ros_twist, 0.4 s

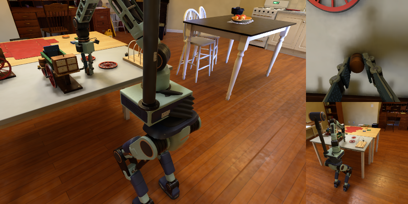R 515 135 848, 0 0 -100, -95 -32 0, 29. Base. Camera -563 545 1320, 63 -56 -54, -65 -76 3

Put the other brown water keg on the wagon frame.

twist: {linear: {x: 0.001, y: 0.005, z: 0.123}, angular: {x: 0.00, y: 0.00, z: -0.14}}
gripper: {position: 0.019}
cmd_vel: {linear: {x: 0.000, y: 0.000}, angular: {z: 0.000}}
